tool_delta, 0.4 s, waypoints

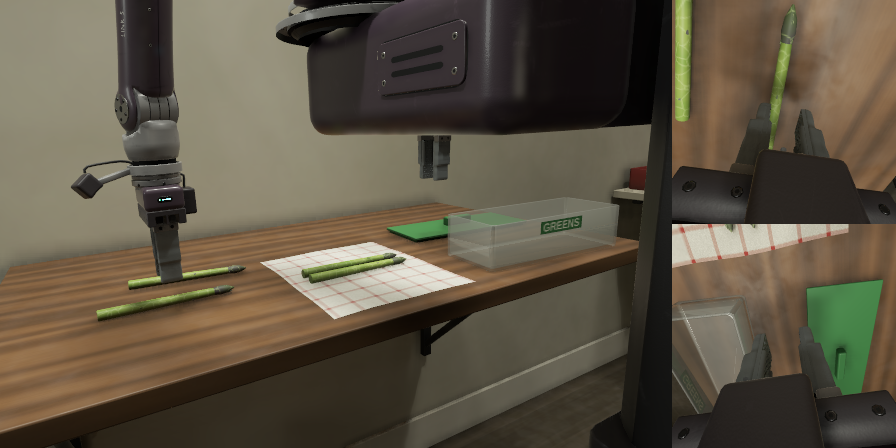R 185 100 875, -1 100 1, -48 -1 88, 30. L -248 193 614, 0 100 0, 50 0 -87, 26. Base. Camera 250, -1 22 98, 100 4 0

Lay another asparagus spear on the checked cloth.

R500500500 L498495515500500500516 B500500500
